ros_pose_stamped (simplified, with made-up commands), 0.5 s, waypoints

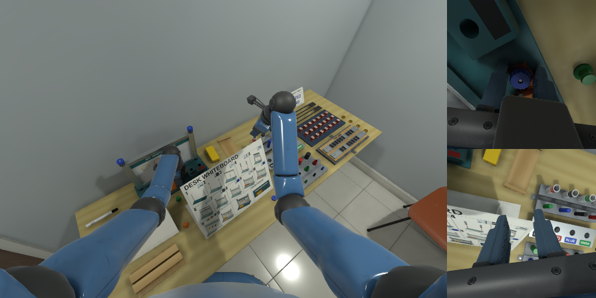R 659 -136 349, 38 20 -90, 82 -52 24, 33. L 601 225 39, 0 0 -100, -100 5 0, 35. Base. Head 0 52. Camera 106 0 918, 62 0 -78, 0 -100 0
right_pose: {position: {x: 0.6585, y: -0.1363, z: 0.3489}, orientation: {x: 0.843, y: 0.491, z: 0.220, w: 0.011}}
right_gripper: {position: 0.0325}
left_pose: {position: {x: 0.6009, y: 0.2252, z: 0.0385}, orientation: {x: -0.689, y: 0.725, z: 0.000, w: 0.001}}
left_gripper: {position: 0.0355}
base: {forward: 0.0000, left: 0.0000, turn_left: 0.000}
head: {pan: -0.001, tilt: 0.900}

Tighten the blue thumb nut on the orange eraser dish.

right_pose: {position: {x: 0.6587, y: -0.1364, z: 0.3487}, orientation: {x: 0.843, y: 0.491, z: 0.220, w: 0.011}}
left_pose: {position: {x: 0.6033, y: 0.2256, z: 0.0382}, orientation: {x: -0.839, y: 0.544, z: 0.001, w: 0.001}}
left_gripper: {position: 0.0333}
base: {forward: 0.0001, left: -0.0001, turn_left: 0.000}
head: {pan: 0.000, tilt: 0.902}
